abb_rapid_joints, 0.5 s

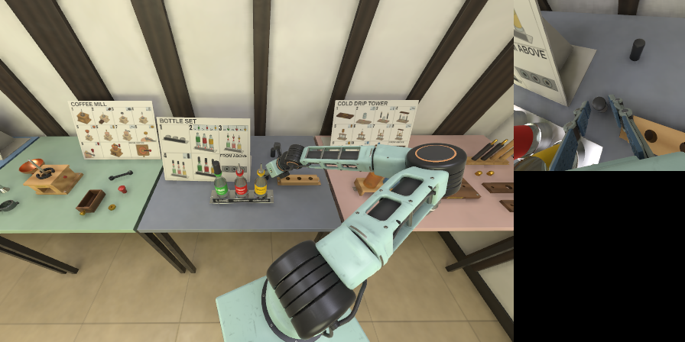R joints 82 78 67 119 67 -34 39, 544 -166 44, 55 11 -83, 19 -98 0, 43. Torso joints 374. Base. Camera -6 106 730, 63 -25 -74, -37 -93 0
MoveAbsJ [81.8,78.1,66.7,118.7,66.8,-34.3,39.0], vmax, fine, tool0;
g_MoveTo 42.9;
Set_torso [374.3];
Set_base [0.0,0.0,0.0];

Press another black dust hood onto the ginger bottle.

MoveAbsJ [81.4,78.6,66.1,118.1,66.2,-33.4,38.2], vmax, fine, tool0;
g_MoveTo 14.8;
Set_base [0.1,0.2,0.0];
